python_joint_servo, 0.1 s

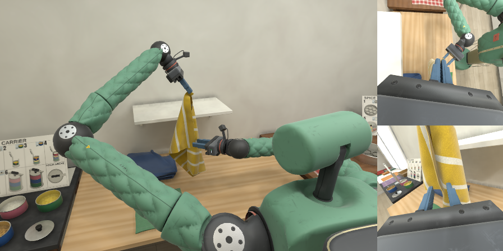R joints 82 24 -77 131 16 -62 72, 629 199 326, 68 72 -14, 73 -69 1, 31. L joints 123 52 -88 95 141 -91 -45, 685 222 570, -11 -57 -82, -98 18 0, 3. Torso joints 574. Base. Camera -326 397 850, 90 -15 -41, -17 -98 -2
right.servo_j([1.423, 0.427, -1.350, 2.287, 0.271, -1.084, 1.249])
right.gripper.move(0.031)
left.servo_j([2.149, 0.910, -1.542, 1.655, 2.459, -1.596, -0.794])
left.gripper.move(0.003)
torso.move(0.574)
base.move(0.000, 0.000, 0.000)

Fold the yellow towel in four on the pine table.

right.servo_j([1.422, 0.425, -1.350, 2.283, 0.270, -1.082, 1.248])
left.gripper.move(0.004)
